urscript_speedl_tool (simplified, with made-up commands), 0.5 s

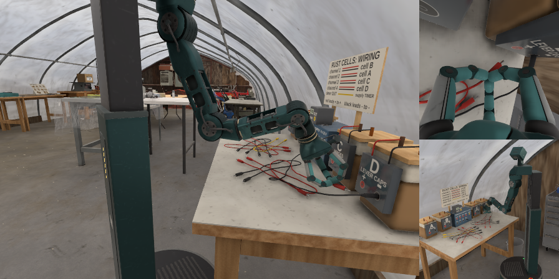R 378 281 571, 39 79 -47, -41 -31 -86, 2, tips 0 -10 135, 6 3 133, -9 5 135. Base. Camera 327, 1 25 97, 100 -2 0

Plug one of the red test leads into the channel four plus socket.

speedl(in_tool([0.001, 0.001, -0.004, 0.00, 0.00, 0.00]), a=5)
rq_move(255)
set_thumb([0.000, 0.004, -0.001])
set_index([-0.004, -0.002, -0.002])
set_middle([0.005, -0.002, -0.003])
set_base([0.000, 0.000, 0.000])
